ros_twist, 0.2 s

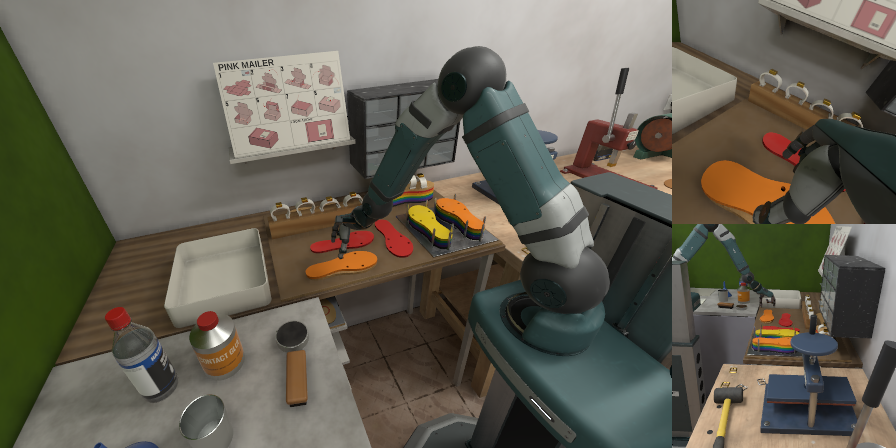R 297 -490 1000, 34 -1 -94, -4 -100 0, 47, tips 15 5 125, 15 89 126, 6 44 74. Base. Camera 495 266 1581, -22 -81 -54, -95 29 -6

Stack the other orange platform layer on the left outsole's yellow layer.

twist: {linear: {x: 0.021, y: -0.015, z: -0.160}, angular: {x: -0.01, y: -0.05, z: -0.03}}
gripper: {position: 0.047}
thumb: {thumb_x: 0.000, thumb_y: 0.000, thumb_z: 0.000}
index: {index_x: 0.000, index_y: 0.000, index_z: 0.000}
middle: {middle_x: 0.000, middle_y: 0.000, middle_z: 0.000}
cmd_vel: {linear: {x: 0.000, y: 0.000}, angular: {z: 0.00}}
